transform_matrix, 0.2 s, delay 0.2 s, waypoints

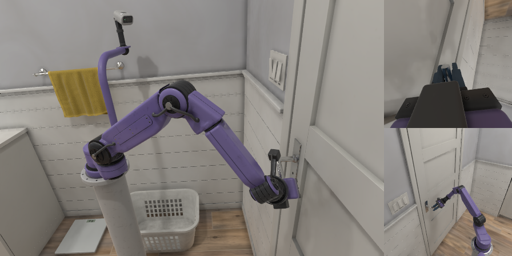R 593 -130 950, 51 63 -59, -86 35 -37, 21. Camera 362 -643 1416, -5 90 -43, 100 2 -9
matrix: 0.025 -0.860 0.510 0.593 -0.696 0.351 0.626 -0.130 -0.717 -0.371 -0.589 0.950; gripper: 0.021

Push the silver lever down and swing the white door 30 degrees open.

matrix: 0.085 -0.899 0.429 0.523 -0.735 0.234 0.636 -0.137 -0.672 -0.369 -0.642 0.946; gripper: 0.000
